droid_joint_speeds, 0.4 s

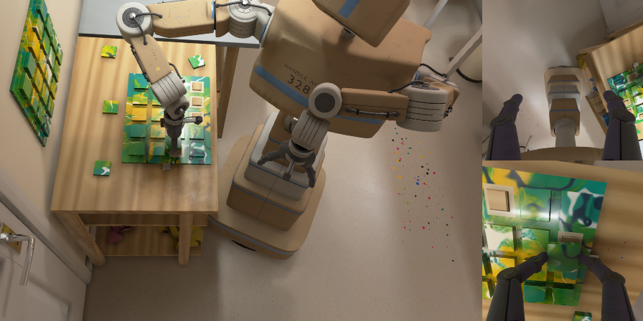R joints 83 64 -101 124 -77 -13 120, 278 -371 55, 0 -1 -100, 88 48 0, 45, tips 0 -30 146, 0 31 146. L joints 132 -12 -108 81 -70 43 -86, 347 -3 295, 0 0 -100, 0 -100 0, 126, tips 0 75 146, 0 -74 147. Torso joints 525. Base. Camera 892 -63 1328, -45 -6 -89, -38 92 14

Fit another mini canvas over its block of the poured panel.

[0.05, -0.14, -0.18, -0.05, 0.14, -0.06, 0.20, 0.76, 0.000, 0.000, 0.000, 0.000, 0.000, 0.000, 0.00, 0.00, 0.00, 0.00, 0.00, 0.00, 0.00, 0.00, 0.000, 0.000, 0.000, 0.000, 0.000, 0.000, 0.000, 0.000, 0.000, 0.000]
